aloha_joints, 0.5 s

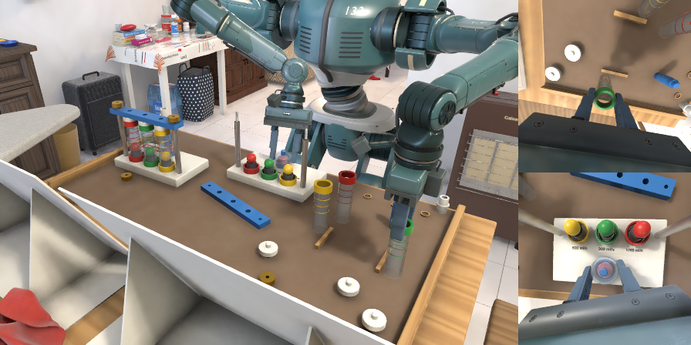R joints 106 9 -120 124 -115 64 108, 346 3 63, 35 9 -93, 26 -97 0, 44. L joints 102 47 -114 71 -77 79 -69, 553 352 117, 0 0 -100, -100 0 0, 34. Torso joints 362. Base. Camera 1152 467 526, -73 -49 -48, -55 83 0
[1.784, 0.817, -1.988, 1.240, -1.340, 1.373, -1.201, 0.31, 1.844, 0.163, -2.089, 2.170, -2.015, 1.117, 1.882, 0.40, 0.362, 0.000, 0.000, 0.000]

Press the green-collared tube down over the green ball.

[1.789, 0.818, -1.987, 1.242, -1.339, 1.378, -1.200, 0.00, 1.853, 0.172, -2.076, 2.173, -1.982, 1.116, 1.857, 0.31, 0.360, 0.000, 0.000, 0.000]
